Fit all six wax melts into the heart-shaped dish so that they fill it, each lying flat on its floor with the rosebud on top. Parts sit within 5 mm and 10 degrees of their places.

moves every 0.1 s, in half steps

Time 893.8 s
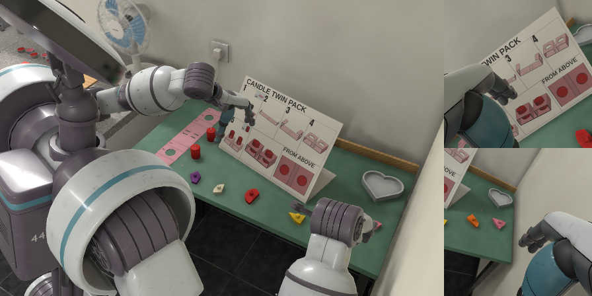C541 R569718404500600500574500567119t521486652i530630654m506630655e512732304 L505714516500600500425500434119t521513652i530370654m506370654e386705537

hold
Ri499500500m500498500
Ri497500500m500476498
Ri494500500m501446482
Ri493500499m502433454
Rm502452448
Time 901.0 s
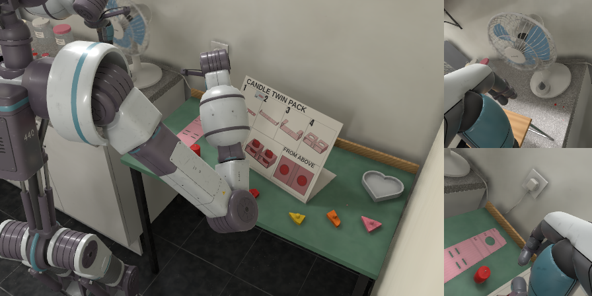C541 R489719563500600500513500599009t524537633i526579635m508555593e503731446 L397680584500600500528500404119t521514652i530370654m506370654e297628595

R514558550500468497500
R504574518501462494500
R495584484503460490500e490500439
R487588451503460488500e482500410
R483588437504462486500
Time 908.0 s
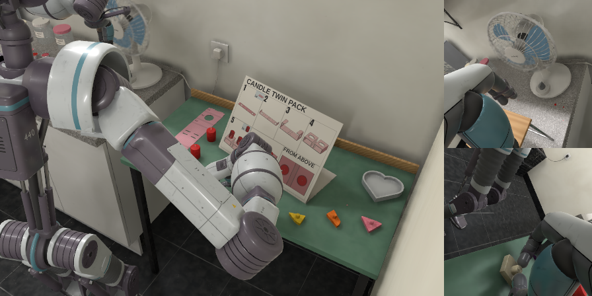C541 R491774510498594534400500493001t524542632i527574635m509554590e510694390 L397680584500600500528500404119t521514652i530370654m506370654e297628595

Rt500502499i500498499m500500496
Rt500501500i500499500m500500496
Rm500501497
Rm500501498
hold
Rm500500501
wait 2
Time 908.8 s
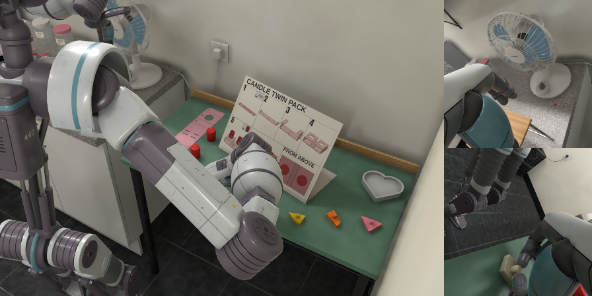C541 R491773510498594534400500493001t524543633i527573635m509555584e510694390 L397680584500600500528500404119t521514652i530370654m506370654e297628595

R500490500
R502478499500502500500
R503464490500506500500
R503456478500512500500t500502500i500499500
R504454456500520500500i500498500
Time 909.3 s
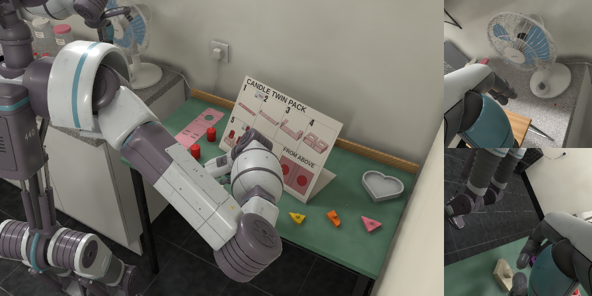C541 R492767508499594534400500498000t525544632i527572635m509555584e508692386 L398680585500600500528500404119t521514652i530370654m506370654e297628595

R505456435500526500500t500502501i500498501m500500509
R506464411500530500500t499504501i500496501
R508468397500534500500i500496501e383472391
R506478411500530500500t500504500i501495500e398472412
R504488453t500501500i500499500
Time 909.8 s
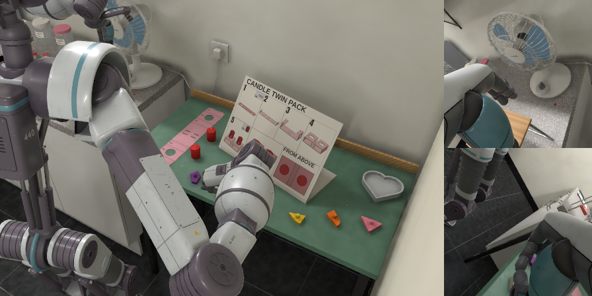C541 R493758488508594533403500522000t524548633i527567636m509555593e485686363 L397680584500600500528500404119t521514652i530370654m506370654e297628595

Rt501502499i501498499m500500499
Rt501504498i501496498m500499496
Rt501505497i501495497
Rt500501499i500498499m500500496
Rm500500496
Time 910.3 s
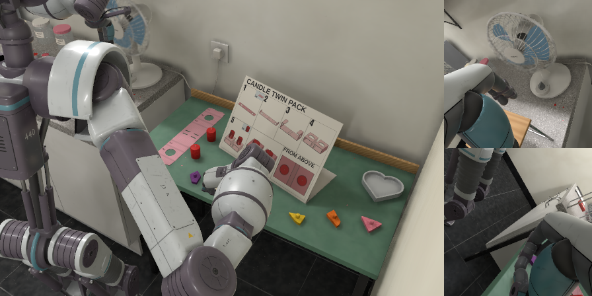C541 R494758487508594533403500524000t524550632i528566635m509554589e484686362 L398680585500600500528500404119t521514652i530370654m506370654e297628595

Rt500501500
R501500507500496500500t500499500i500501500m500499499
R502502516500492500500t500494500i499507500m500500503
R503502526500486500500t500489502i498512500m500500506
R502502532500482500500t500490500i498512500m500501506
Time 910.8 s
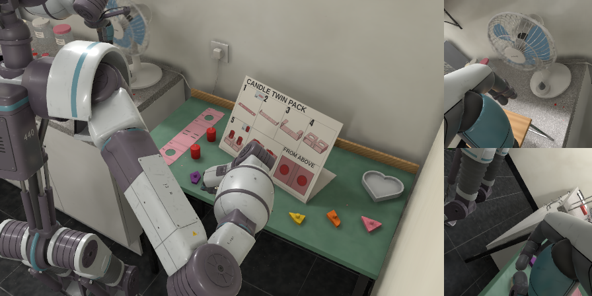C541 R494758489507594534402500519000t524544633i527572635m509554589e487686364 L397680584500600500528500404119t521514652i530370654m506370654e297628595

R501502540500474500500i499507500m500500503
R502504544500468500500m500500501
R504504550500466500500t500499500
R501504550500466500500
R502504547500470500500
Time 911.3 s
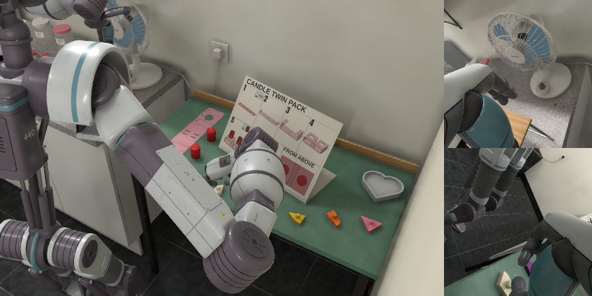C541 R494759499499594534400500496008t524537633i526579635m509554593e505686380 L397680584500600500528500404119t521514652i530370654m506370654e297628595

R502504542500474500500
R500502536500484500500
R498500530
R499500518
hold
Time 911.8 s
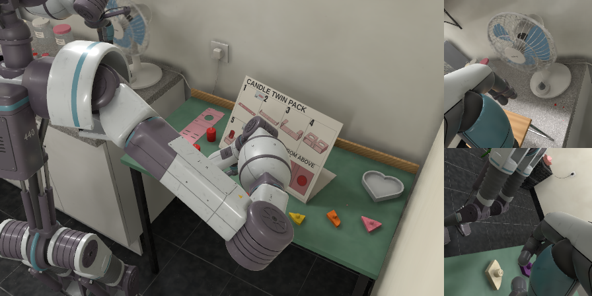C541 R494759508494594534402500481008t524537633i526579635m509554593e515686391 L397680585500600500528500404119t521514652i530370654m506370654e297628595

hold
hold
R496512501t500503500i500498500
R491524502i500498499
R487536500t500501500i500499500
